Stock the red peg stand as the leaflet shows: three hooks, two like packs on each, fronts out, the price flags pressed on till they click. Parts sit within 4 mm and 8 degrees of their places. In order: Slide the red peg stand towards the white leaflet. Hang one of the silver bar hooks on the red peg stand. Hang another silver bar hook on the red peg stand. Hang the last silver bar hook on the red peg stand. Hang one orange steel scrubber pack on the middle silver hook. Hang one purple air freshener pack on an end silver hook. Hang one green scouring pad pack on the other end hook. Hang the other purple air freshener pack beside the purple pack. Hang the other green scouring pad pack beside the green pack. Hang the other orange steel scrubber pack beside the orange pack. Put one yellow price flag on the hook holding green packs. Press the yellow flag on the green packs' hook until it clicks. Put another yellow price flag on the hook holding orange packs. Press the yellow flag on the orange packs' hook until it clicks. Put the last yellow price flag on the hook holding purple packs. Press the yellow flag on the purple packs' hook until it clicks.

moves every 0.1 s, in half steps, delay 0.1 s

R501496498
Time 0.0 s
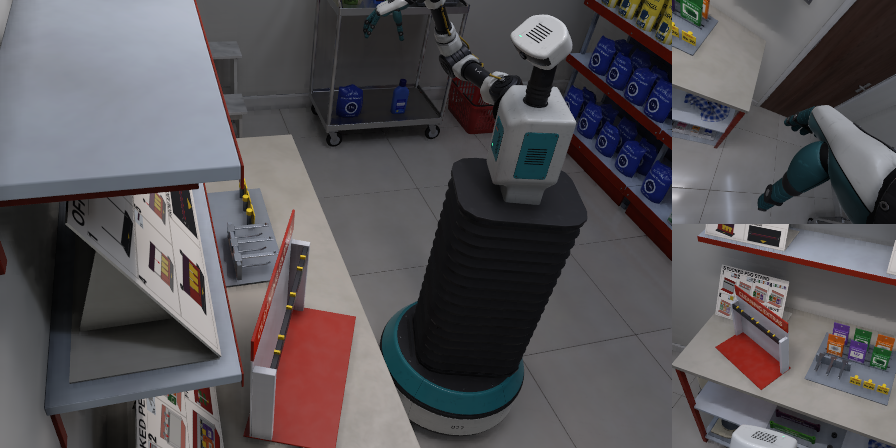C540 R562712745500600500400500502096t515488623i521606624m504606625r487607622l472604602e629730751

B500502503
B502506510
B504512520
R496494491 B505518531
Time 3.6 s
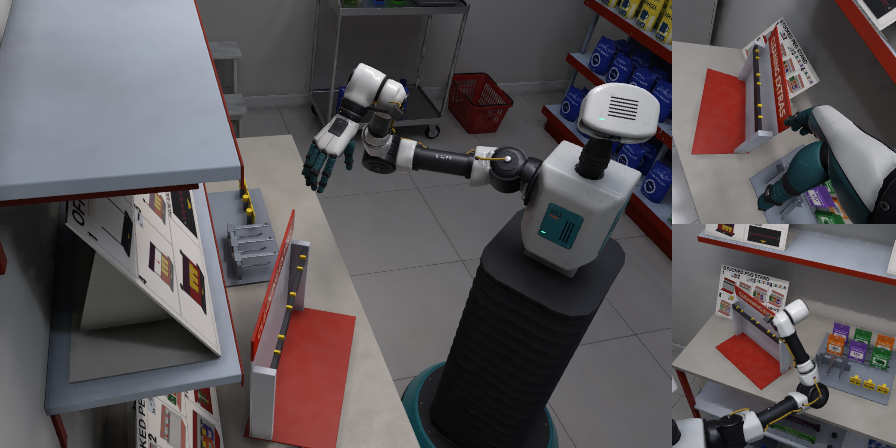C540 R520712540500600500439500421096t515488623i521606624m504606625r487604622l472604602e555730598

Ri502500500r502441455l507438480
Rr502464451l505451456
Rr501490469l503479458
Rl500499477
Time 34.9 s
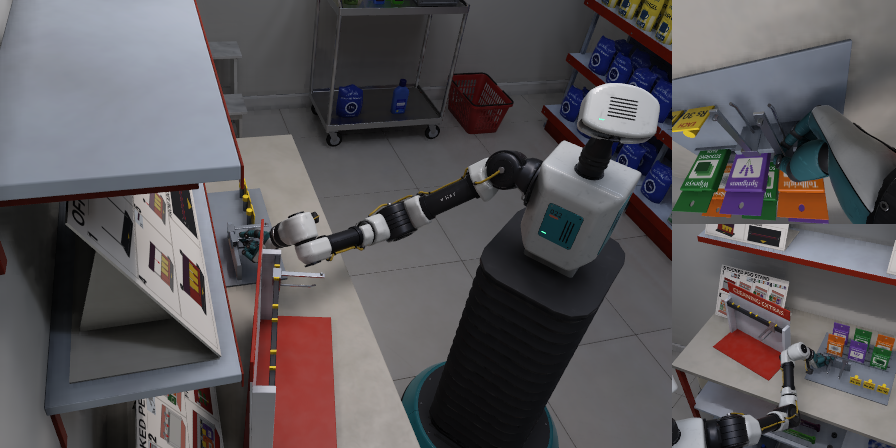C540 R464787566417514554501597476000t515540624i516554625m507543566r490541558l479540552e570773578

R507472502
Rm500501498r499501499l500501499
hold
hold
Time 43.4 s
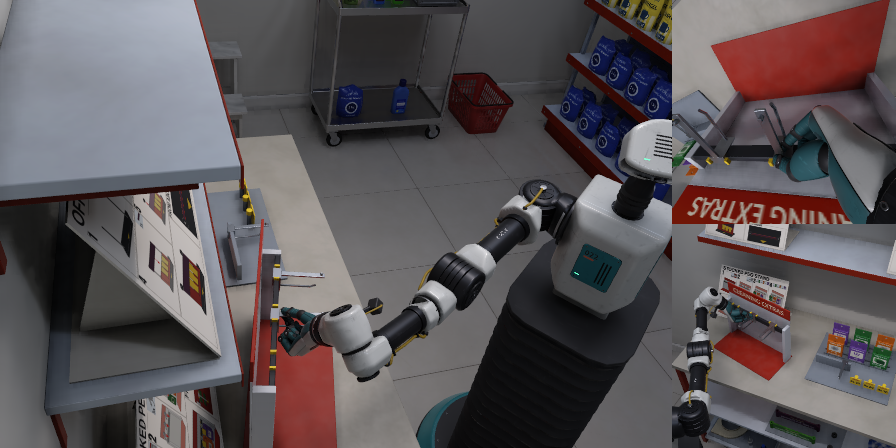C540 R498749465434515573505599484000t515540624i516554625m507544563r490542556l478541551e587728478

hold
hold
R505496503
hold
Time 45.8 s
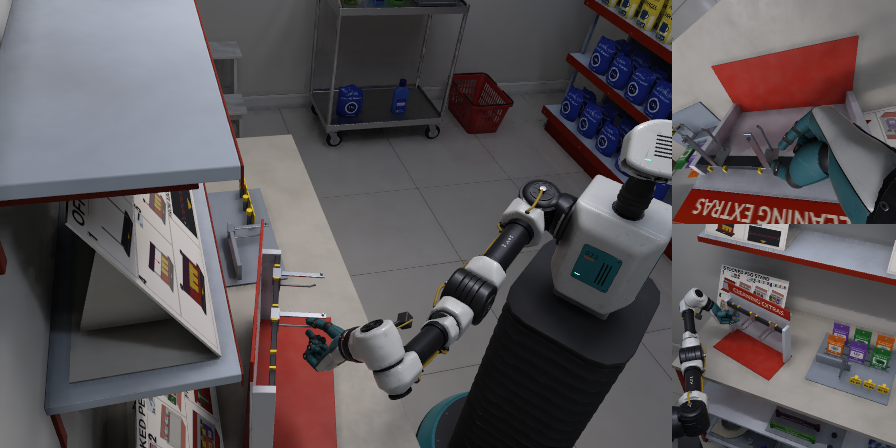C540 R511747455434515573505599484006t515532624i516562626m506543574r490540566l478539560e593733473

R506496500
hold
hold
R499476511498498500500
R491454521496498501500
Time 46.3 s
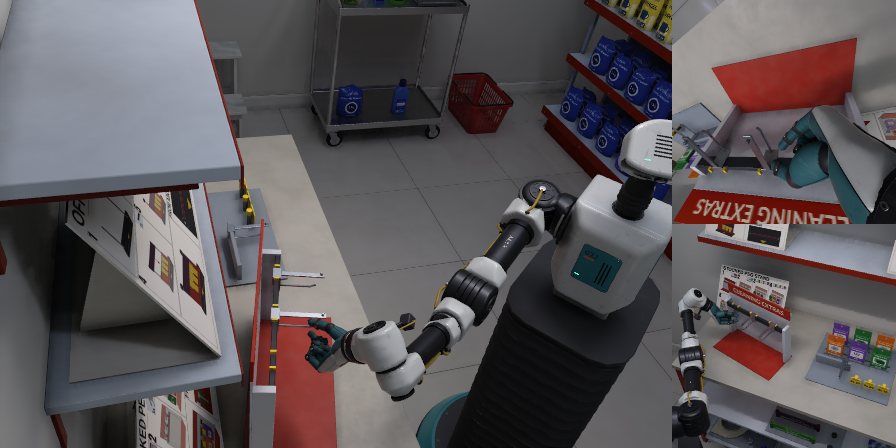C540 R512747455434515573505599484006t515532624i516562626m506543574r490540566l479539560e594734473

R480430542494498501500
R470416559494498501500
R464412577492496502500
R460418587492496502500
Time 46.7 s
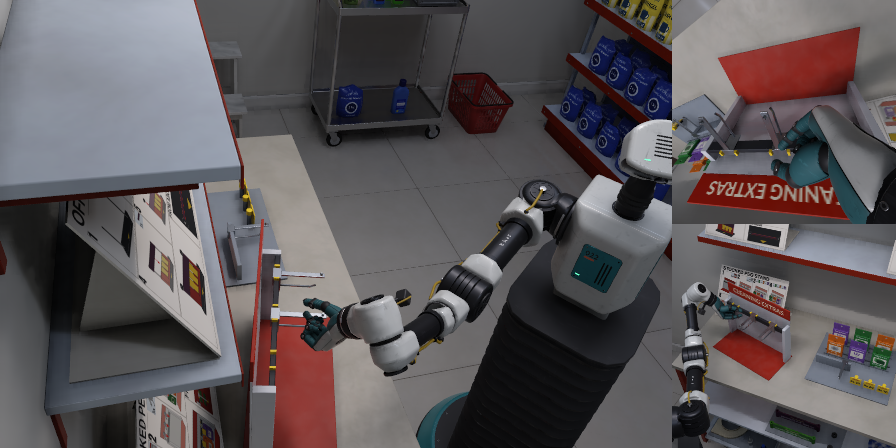C540 R508736462432517572504598481006t515532624i516562626m506543574r490540566l479539560e590733475

R460432593492498500500
R459438597492498500500
R460448603492498502500
R461456607492498502500
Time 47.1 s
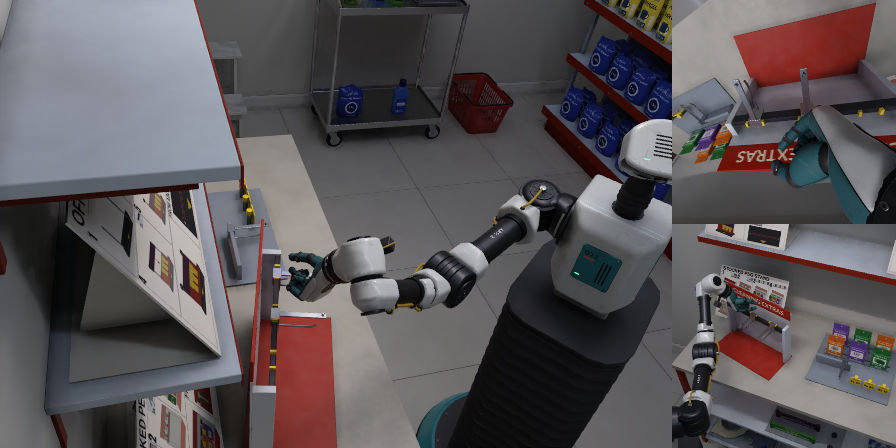C540 R499722479431521569505597475006t515532624i516562626m506543574r490540566l479539560e582731483

R460464609492498502500
R460470611492498502500
R461480615495496503500
R463490615495496503500
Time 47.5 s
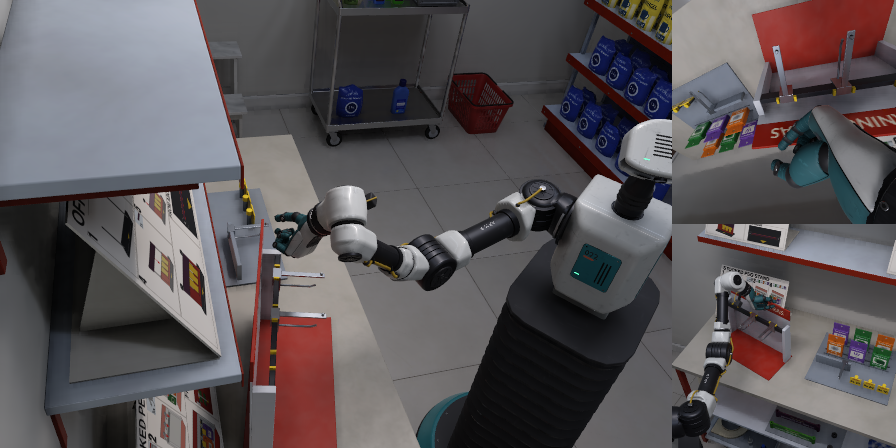C540 R490715501429524567504595469006t515532624i516562626m506543574r490540566l479539560e573730496

R466498616497496503500
R465506614497496503500
R467518612499494504500
R466530610501494504500
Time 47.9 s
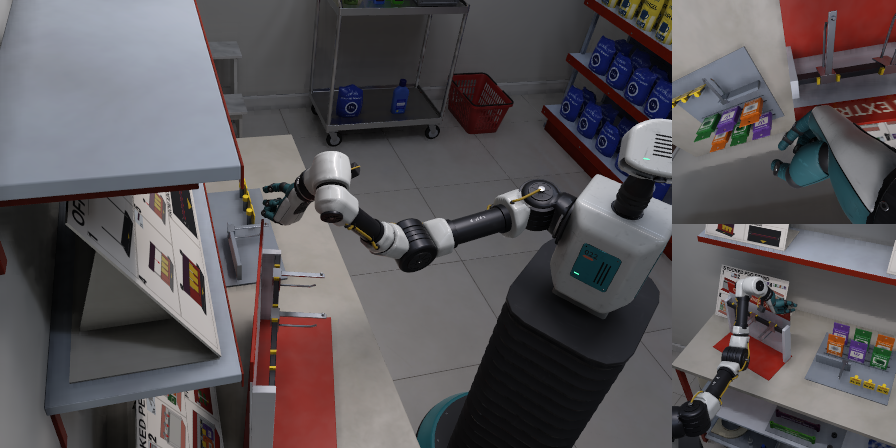C540 R482715523427525564503594467006t515532624i516562626m506543574r490540566l479539560e566734512

R467546605
R467560597502496501500
R472574584504496501500
R473588573506496499500
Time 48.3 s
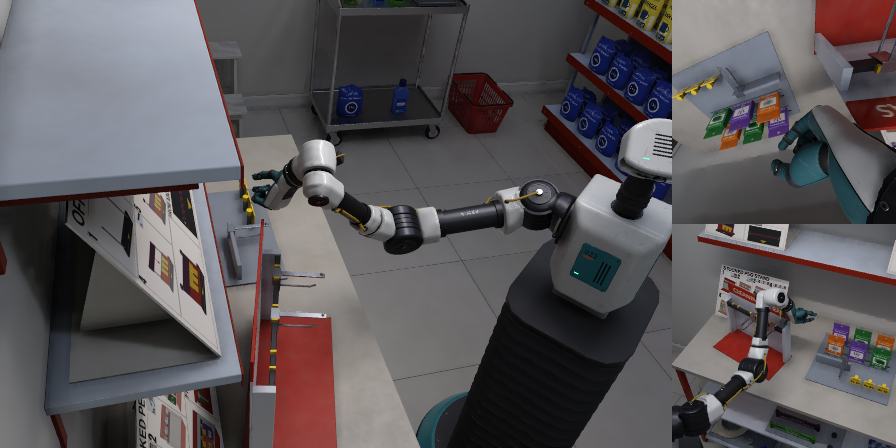C540 R474724544425523562502595468006t515532624i516562626m506543574r490540566l479539560e563741532

R477596562506496499500
R481604554504498499500
R488606549504498501500
R493608545
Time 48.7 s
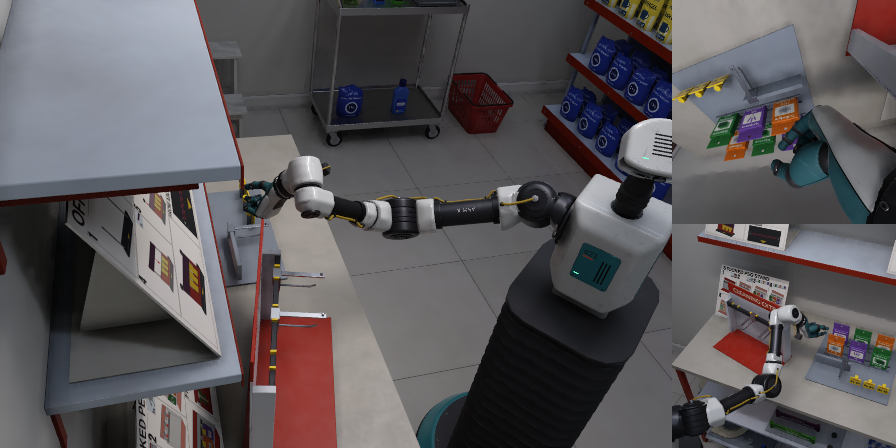C540 R469744557424521561504596472006t515532624i516562626m506543574r490540566l479539560e567748552

R497608544504498501500
R501610543502496501500
R505610542502494501500
R509606543502494501500
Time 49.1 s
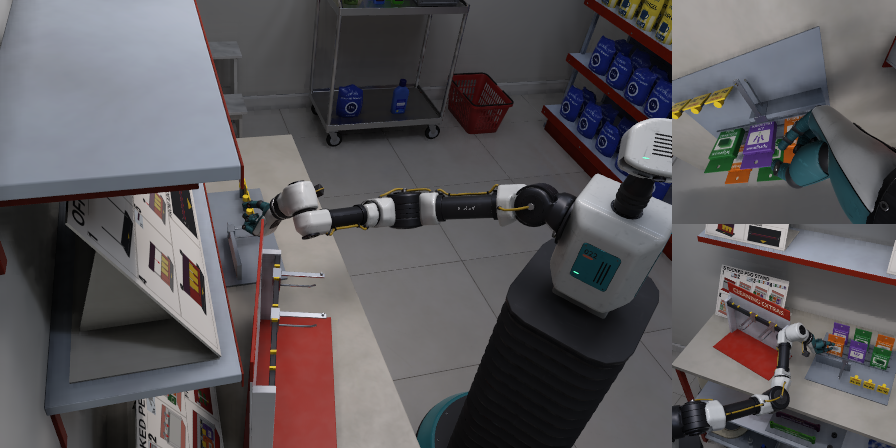C540 R467766566423518561503597475006t515532624i516562626m506543574r490540566l479539560e572752566

R512594540500492502500
R513584536501492504500
R513558526501492504500
R513544517500492502500
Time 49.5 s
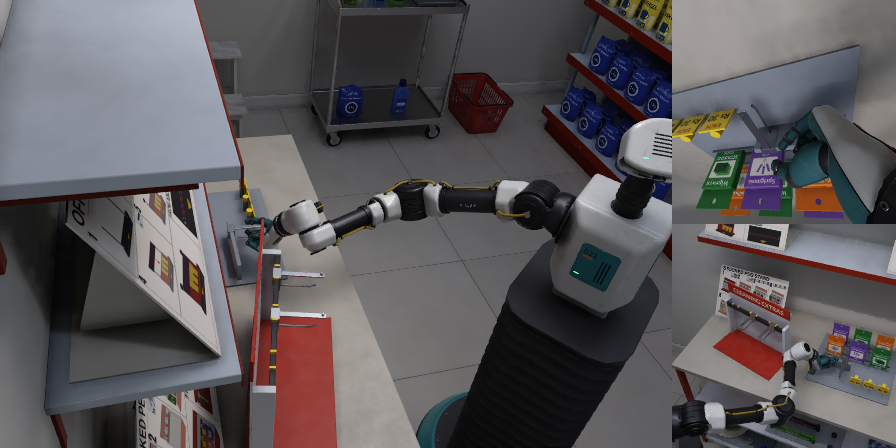C540 R468786574420516557502597476006t515532624i516562626m506543574r490540566l479539560e578752577

R508518508
hold
hold
hold
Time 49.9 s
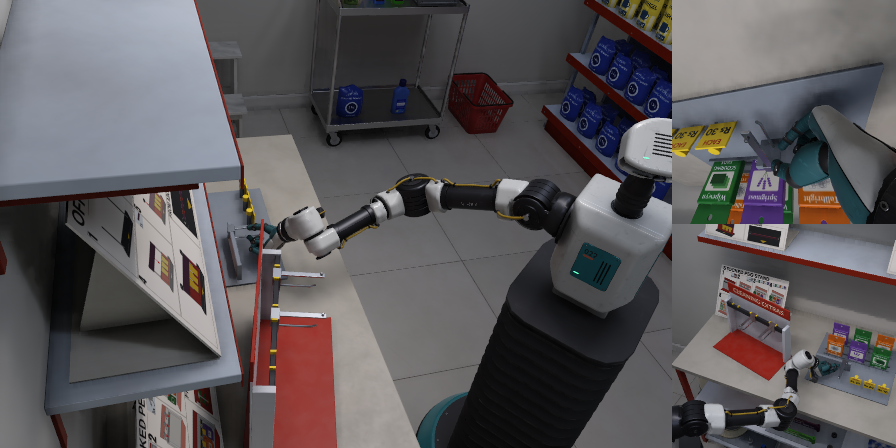C540 R469792576418515554502597476006t515532624i516562626m506543574r490540566l479539560e580751581

hold
R490496509499500502500
R477496516
R470496520499500502500
R471498516
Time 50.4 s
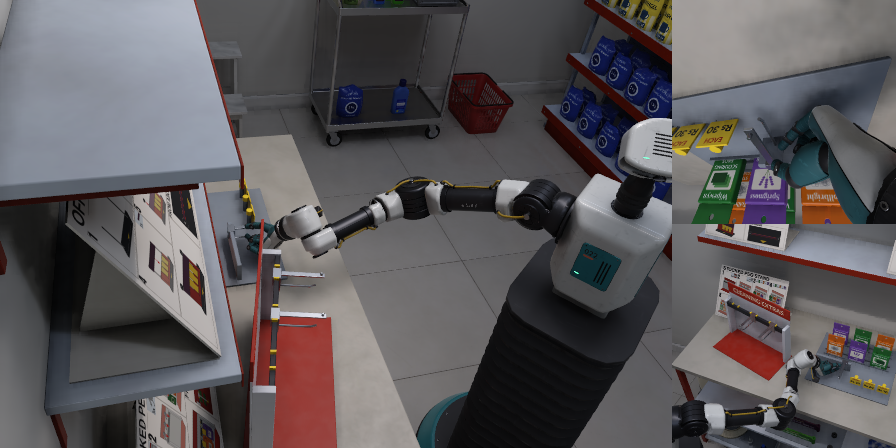C540 R466792578417515554501597475006t515532624i516562626m506543574r490540566l479539560e579753578

R477498514
R484498510
hold
R502496501
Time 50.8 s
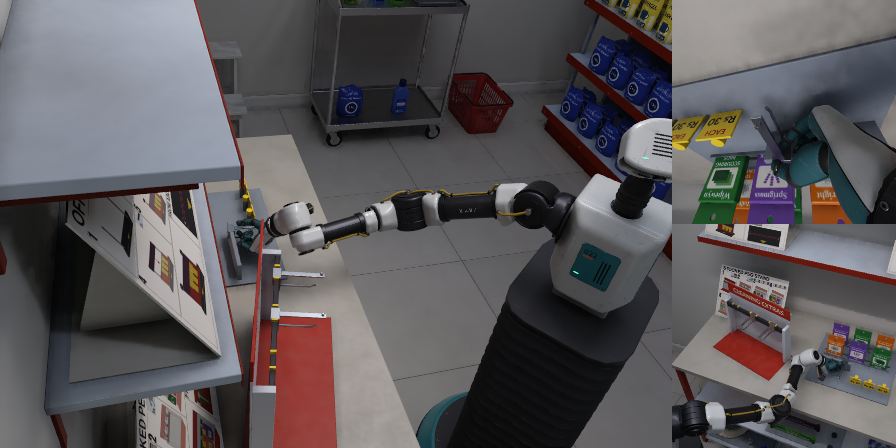C540 R461792580417515554501597475006t515532624i516562626m506543574r490540566l479539560e577757570

hold
hold
Rt500504500i500494500
hold
Rt500504500i501494500
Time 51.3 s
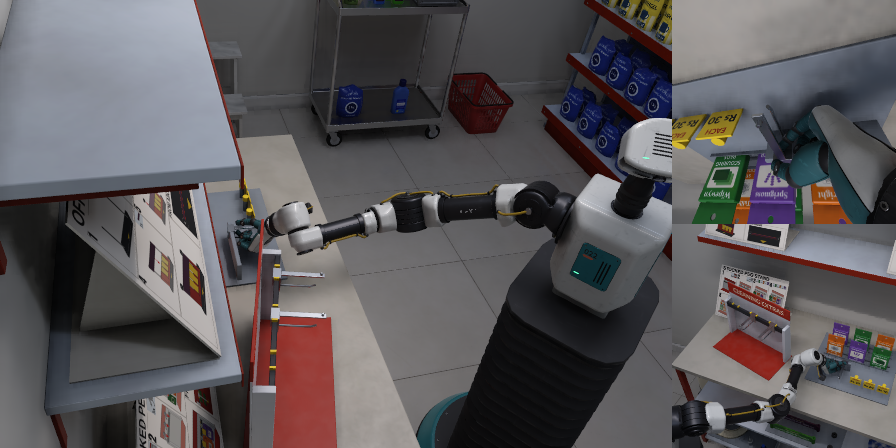C540 R460792581417515554501597475005t515532624i515561626m506543574r490540566l479539560e576757569

Rt500504500i501494499
Rt500504500i501494499
Rt500504500
Rt501503499
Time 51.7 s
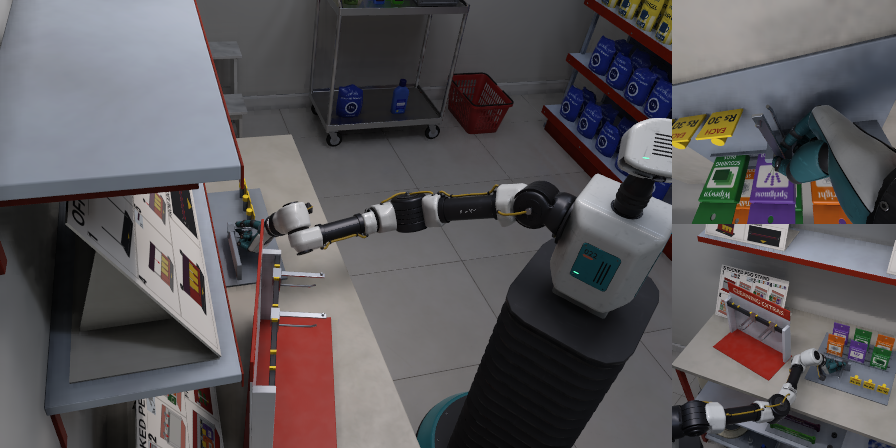C540 R460792581417515554501597475000t515537624i516554626m506543574r490540566l479539560e576757569

Rt501508497i501492497m500500497r500500498l500500498
Rt501512495i502488495r500500497
Rm500500497r500500497l501500497
R504494499t501512496i502488495m500500497r500500497
R504484499t502512496m500500497r500500497l501501497
R506472499m500500497r500500497
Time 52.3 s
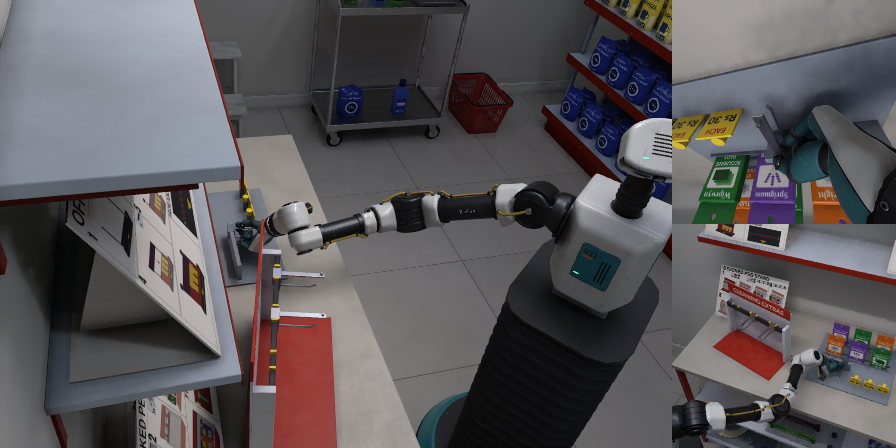C540 R460792581417515554501597475000t515538624i517552625m506543571r490540563l479539557e576757569

R506462500m500500497r500500497l500500498
R507460502m500500497r500501497l500500498
R507462502
R509466502m500500497r500501498l500501498
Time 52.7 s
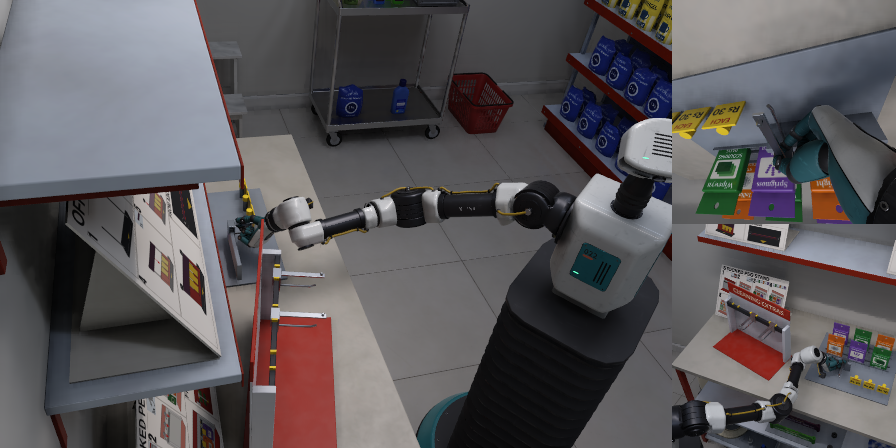C540 R460787581417515554501597475000t515538624i517552625m506544567r490540559l479540554e576754572

R508478500
hold
Rm500501499r499501499l500501499
R504496501
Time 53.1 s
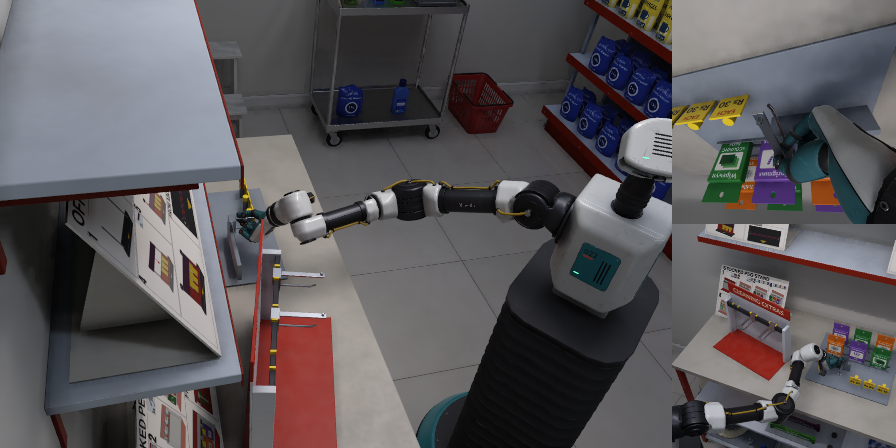C540 R461783581417515554501597475000t515538624i517552625m506544564r490541557l479541552e576751575

hold
R505482497500502500500
R508460490500508500500
R512430481502514500500
R514408474501516498500
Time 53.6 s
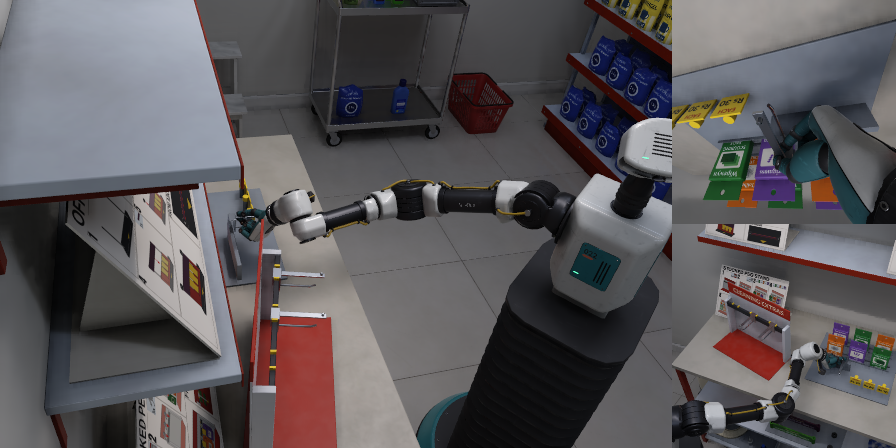C540 R461781580418515556501597475000t515538624i517552625m506545563r490542556l478542551e576751574

R517392469502518500500
R519388470502518500500
R523388469502518501500
R526390471502518501500
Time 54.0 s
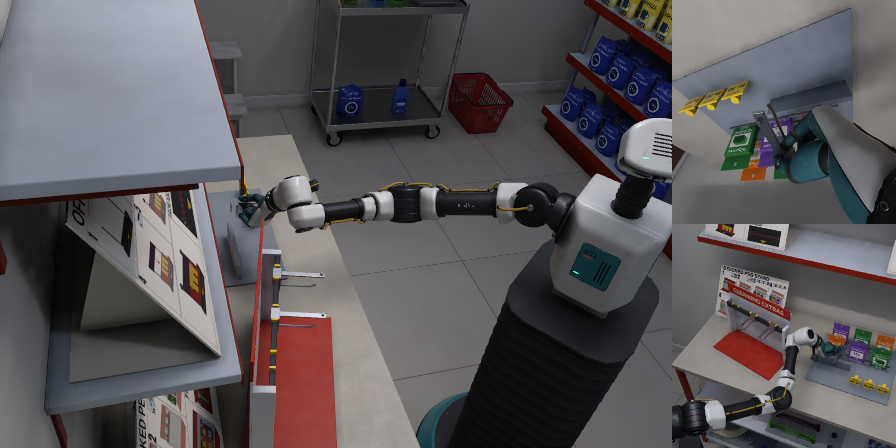C540 R464762575425515565499597476000t515538624i517552625m506545563r490542556l478542551e571749567

R526390473500518502500
R528390472500516502500
R532390471500516502500
R534392473500516502500
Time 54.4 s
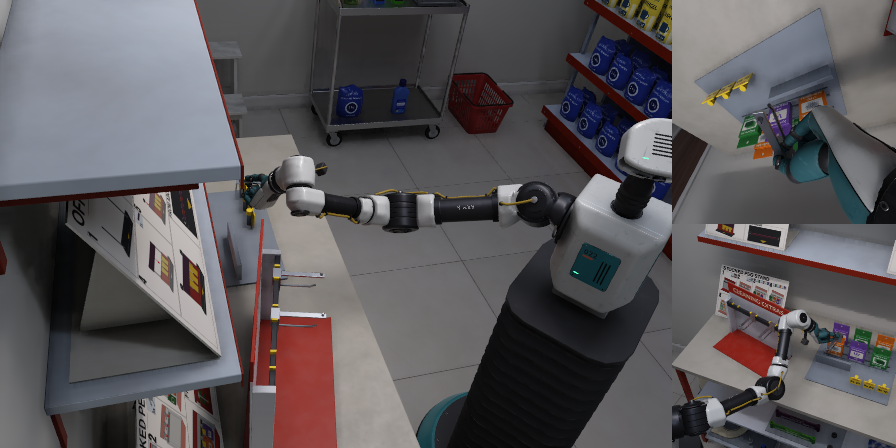C540 R468741570433514573496597477000t515538624i517552625m506545563r490542556l478542551e566746553

R535394475500516502500
R535396477500516502500
R533404477500514502500
R530416482500512502500
